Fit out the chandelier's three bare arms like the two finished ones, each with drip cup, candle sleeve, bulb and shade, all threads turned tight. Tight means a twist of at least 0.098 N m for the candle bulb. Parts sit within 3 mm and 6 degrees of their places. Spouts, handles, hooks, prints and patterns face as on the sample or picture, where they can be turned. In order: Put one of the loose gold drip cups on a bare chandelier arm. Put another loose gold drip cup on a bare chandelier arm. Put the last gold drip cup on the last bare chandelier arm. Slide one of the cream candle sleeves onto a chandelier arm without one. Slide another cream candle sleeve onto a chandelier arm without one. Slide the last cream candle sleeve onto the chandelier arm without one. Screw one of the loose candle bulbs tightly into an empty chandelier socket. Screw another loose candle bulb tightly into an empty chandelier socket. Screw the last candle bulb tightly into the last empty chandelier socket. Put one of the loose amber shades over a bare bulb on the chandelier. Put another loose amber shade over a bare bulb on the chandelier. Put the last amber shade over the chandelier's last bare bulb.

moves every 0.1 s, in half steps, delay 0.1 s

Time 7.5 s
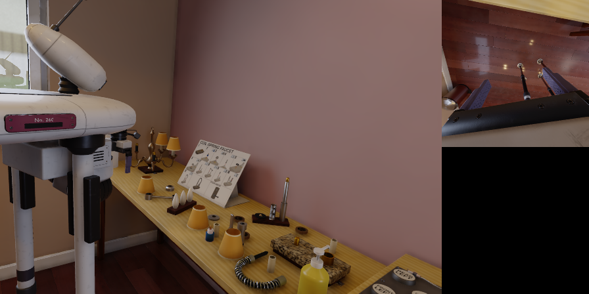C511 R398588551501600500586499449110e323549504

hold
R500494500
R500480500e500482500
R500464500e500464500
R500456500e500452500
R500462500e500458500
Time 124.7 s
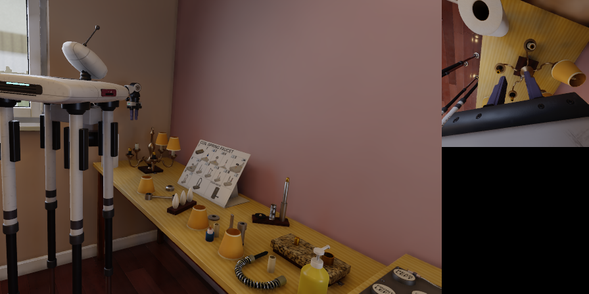C511 R346563785499600500539500592037e296533716

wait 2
B500499499
B500498494
B499497488
B498495481
B498493474
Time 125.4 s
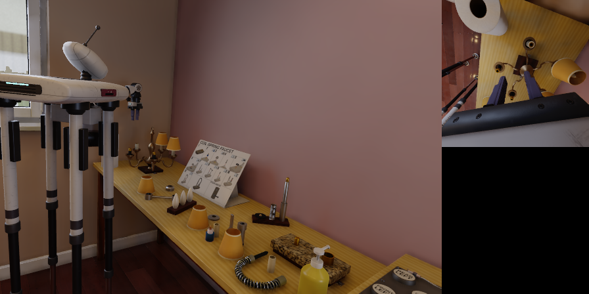C511 R350564785499600500540500592037e298534716

B497491468
B497490461
B496488455
B496487449
B495485444
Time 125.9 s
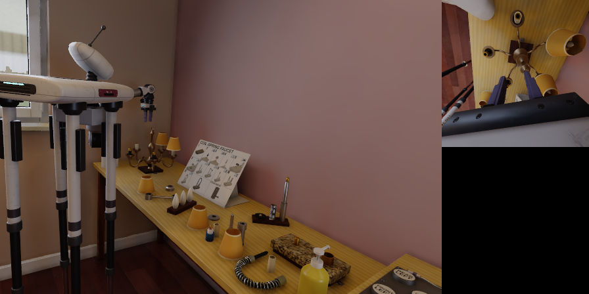C511 R377564778500600500551500586037e318534716

R502500499 B494484439
B494483434
B493482430
B493481426
B492479422
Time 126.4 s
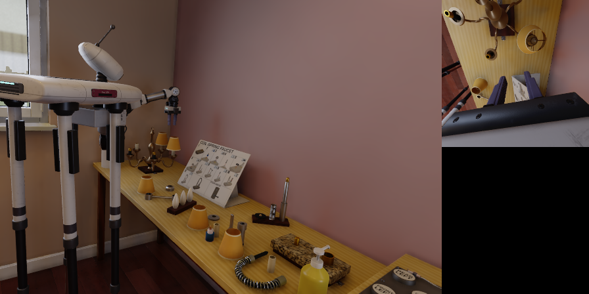C511 R426564758499600500568500573037e355534710

B492479418
B492478415
B492478413
B492477412
B491477411
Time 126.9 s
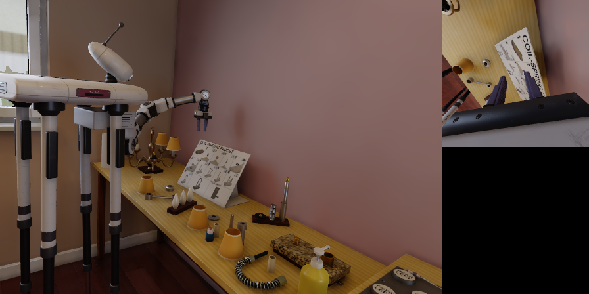C511 R481564717500600500586500551037e399534691

B491477410
B491477410
B491477411
B492477411
B492477412
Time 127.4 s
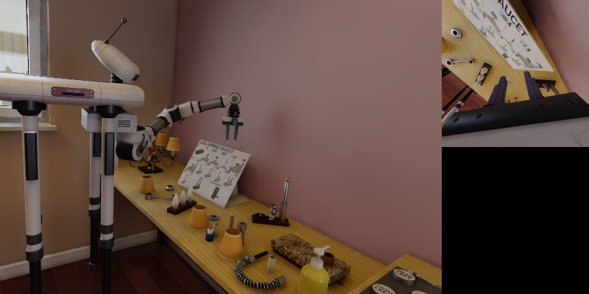C511 R525564656500600501597500522037e440534657

B492477414
B492478417
B492479420
B493480423
B493481427
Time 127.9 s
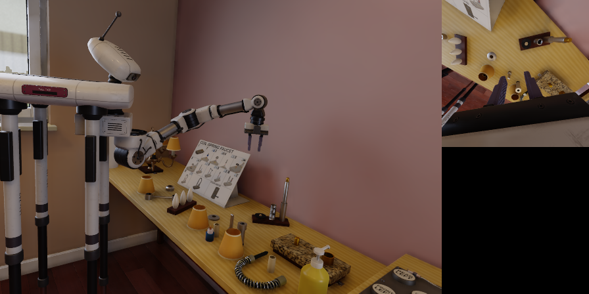C511 R548564589500600501600500493037e466534614

B494482431
B494483436
B495485441
B495486446
B496487452
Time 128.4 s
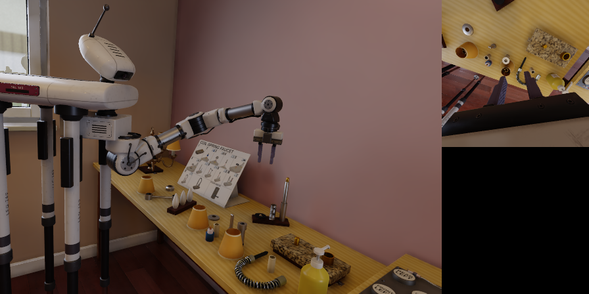C511 R551564532500600501595500470037e478534576

B496489458
B497491464
B497492470
B498494477
B499496484
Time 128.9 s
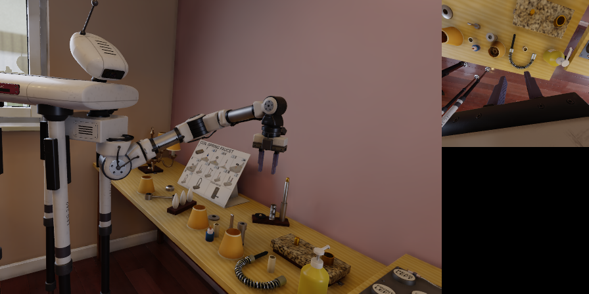C511 R547564498500600501590500456037e480534552

B500498490
hold
hold
hold
R502512501
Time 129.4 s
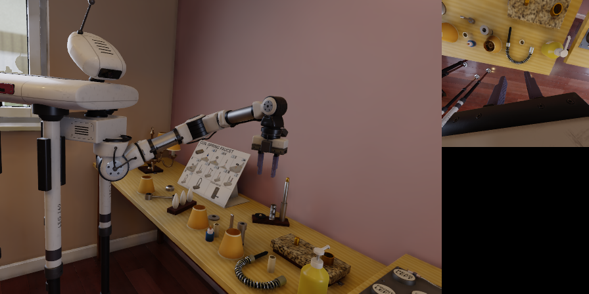C511 R545564490500600501589500454037e481534546

R504530501500498500500
R509558502500496500500
R513580502500496500500
R516602506500494500500
R518612505500494500500
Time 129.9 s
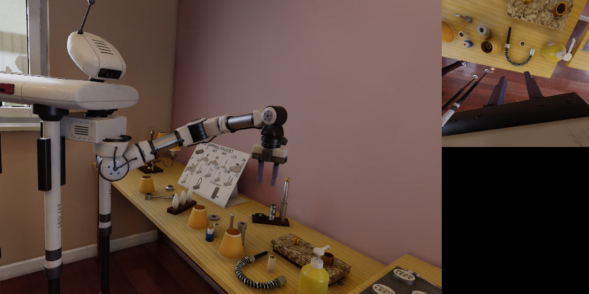C511 R547574491500600501589500455037e482538549

R518618505500494500500
R520618505500494500500
R520618505500494500500
R520616505499494498500
R518616505499494498500
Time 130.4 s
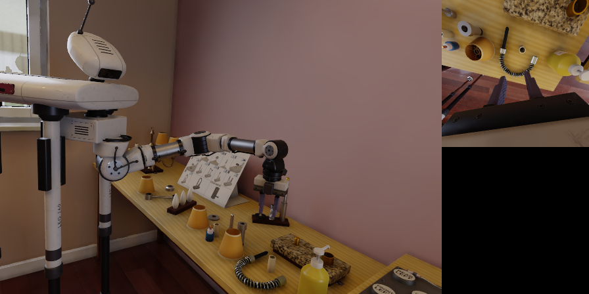C511 R551603492500600501592500460037e485552552

R519616507500494500500
R518608505500494500500
R516594504500494500500
R511568501
R507546502499498498500
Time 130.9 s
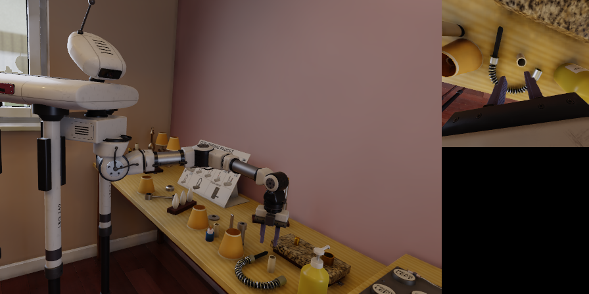C511 R556630493500600501594500465037e487565552

R502522499
hold
R500500500
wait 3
R500498500
hold
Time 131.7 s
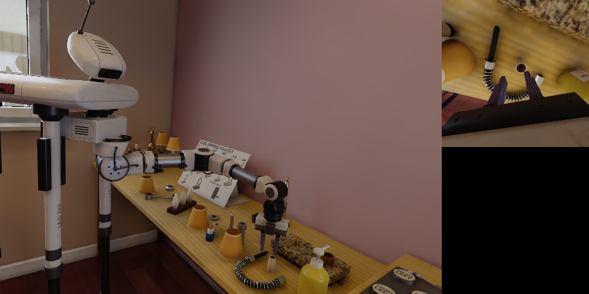C511 R556637493501600501594499465037e488569552

R499498498
hold
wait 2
R507504502
R516508504
R522520504
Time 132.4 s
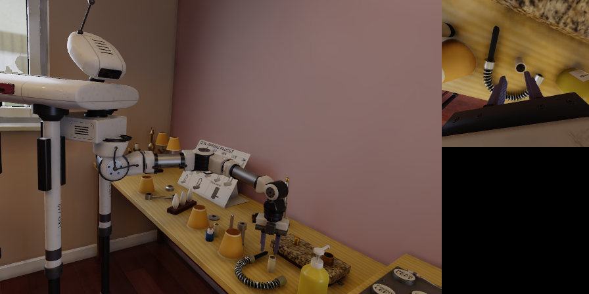C511 R557637493501600501594499465037e488569552

R524528503
R516538504
R509542502
R502544501
R500538500500498500500
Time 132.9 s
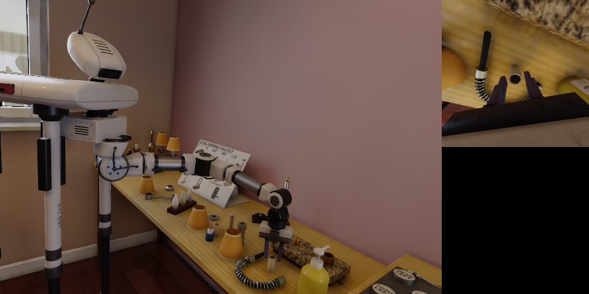C511 R561645494501600501594500465037e489573548

R500526500
R500514500500500500500
R500506500
hold
hold
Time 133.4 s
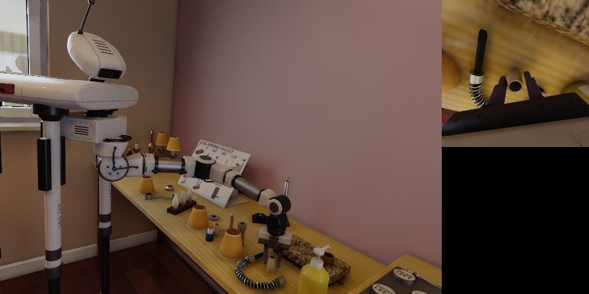C511 R561650494501600501594500466037e489576548

R500500500500500500497
hold
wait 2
R500500500500500500497
hold
R500500500500500500497
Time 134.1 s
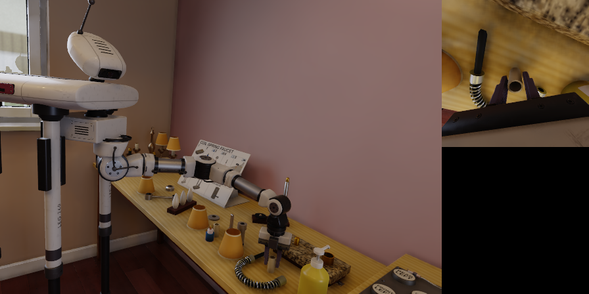C511 R561650494501600501594500466031e489576548

hold
R500500500500500500497
hold
R500500500500500500497
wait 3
R499488502
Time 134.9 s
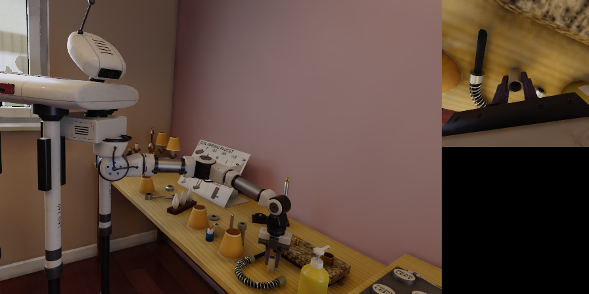C511 R561650494501600501594500466026e489576548

R497474505
R492454517
R488440531
R479430550
R472428567
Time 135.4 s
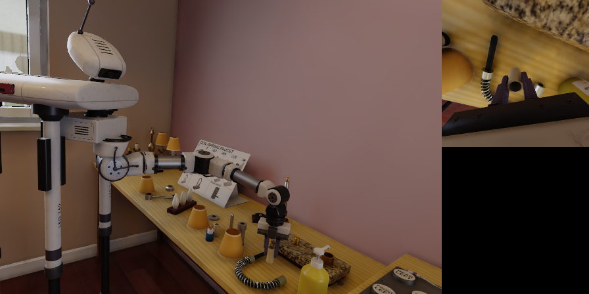C511 R559640498501600501594500466026e488572551

R465432581
R463436586501500502500
R463438588
R461440588
R462444590
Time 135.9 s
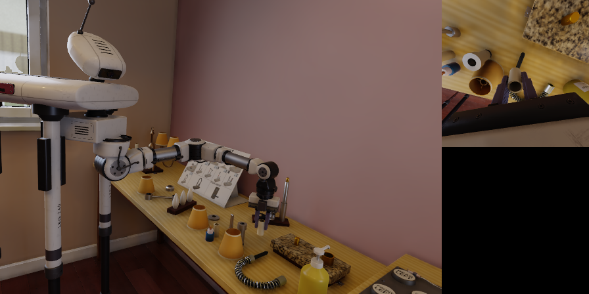C511 R551624518501600501594500466026e478562569

R462448590
R460452593
R461454595
R460458597502500501500
R460460597
